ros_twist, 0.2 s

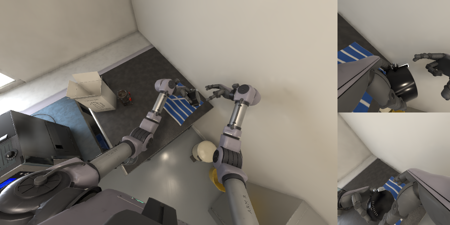R 638 -77 299, -32 77 -55, 93 14 -35, 96, tips 15 -12 123, 26 105 124, 5 106 125, -11 40 66, -27 38 60. L 606 7 241, -24 -90 -36, -85 2 52, 86, tips 15 0 125, 25 -101 126, 5 -101 125, -15 -96 122, -38 -94 107. Base. Head 21 69. Camera 212 20 909, 34 13 -93, 36 -93 0

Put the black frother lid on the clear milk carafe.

right_twist: {linear: {x: -0.018, y: 0.031, z: -0.050}, angular: {x: 0.02, y: -0.04, z: -0.04}}
right_gripper: {position: 0.096}
right_thumb: {thumb_x: 0.000, thumb_y: 0.000, thumb_z: 0.000}
right_index: {index_x: 0.000, index_y: 0.000, index_z: 0.000}
right_middle: {middle_x: 0.000, middle_y: 0.000, middle_z: 0.000}
right_ring: {ring_x: 0.000, ring_y: 0.000, ring_z: 0.000}
right_little: {little_x: 0.000, little_y: 0.000, little_z: 0.000}
left_twist: {linear: {x: 0.000, y: 0.000, z: 0.000}, angular: {x: 0.00, y: 0.00, z: 0.00}}
left_gripper: {position: 0.071}
left_thumb: {thumb_x: 0.000, thumb_y: 0.000, thumb_z: 0.000}
left_index: {index_x: 0.000, index_y: 0.000, index_z: 0.000}
left_middle: {middle_x: 0.000, middle_y: 0.000, middle_z: 0.000}
left_ring: {ring_x: 0.000, ring_y: 0.000, ring_z: 0.000}
left_little: {little_x: 0.000, little_y: 0.000, little_z: 0.000}
cmd_vel: {linear: {x: 0.000, y: 0.000}, angular: {z: 0.00}}
head: {pan: 0.00, tilt: 0.00}
